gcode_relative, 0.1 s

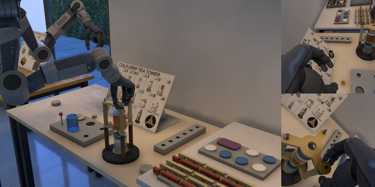R 466 -315 267, 0 -1 -100, 83 55 -1, 30, tips 14 24 124, 24 69 125, 7 69 125, -10 40 61, -22 39 56. L 463 157 396, -24 -35 -91, -82 58 0, 32, tips 15 -24 124, 24 -70 125, 6 -70 125, -10 -40 66, -21 -39 60. Base. Camera 130 -1524 772, 31 89 -35, 94 -33 -2

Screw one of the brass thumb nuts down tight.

T1 G91 G1 X0.4 Y-0.2 Z-0.2 A-0.1 B-0.1 C11.2 S30.4
T2 G91 G1 X0.0 Y0.0 Z0.0 A0.0 B0.0 C0.0 S31.9
